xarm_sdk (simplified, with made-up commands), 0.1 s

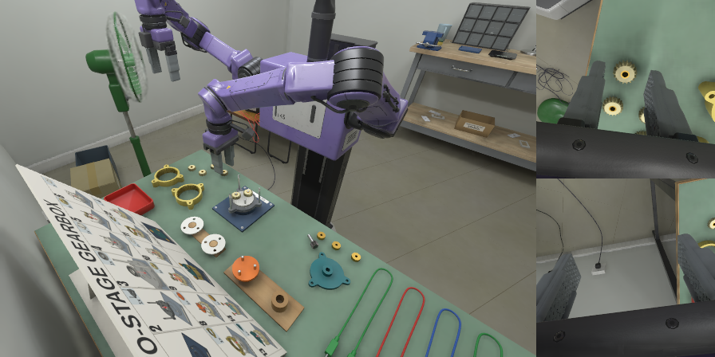R 363 -349 241, 0 0 -100, 0 100 0, 94. L 388 -70 37, -1 0 -100, 99 13 -1, 39. Camera 770 424 501, -59 -49 -64, -66 75 3
right.set_servo_cartesian([363.2, -348.7, 241.1, 180.0, 0.0, -180.0])
right.set_gripper_position(850)
left.set_servo_cartesian([387.6, -70.2, 36.7, -179.7, -0.1, 97.2])
left.set_gripper_position(355)

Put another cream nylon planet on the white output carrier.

right.set_servo_cartesian([362.9, -348.6, 241.4, 180.0, 0.0, -180.0])
left.set_servo_cartesian([387.7, -70.3, 17.6, -179.7, 0.1, 97.2])
